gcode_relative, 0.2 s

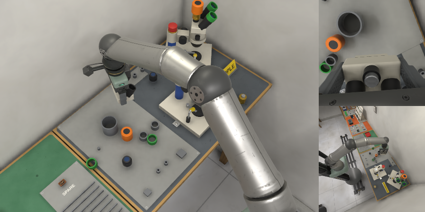R 696 -82 147, 0 0 -100, 91 -42 0, 84. Base. Camera 113 361 1118, 37 -42 -83, -74 -67 1

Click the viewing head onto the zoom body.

G91 G1 X-34.4 Y-34.6 Z22.4 A-0.2 B-0.1 C-12.0 S73.5
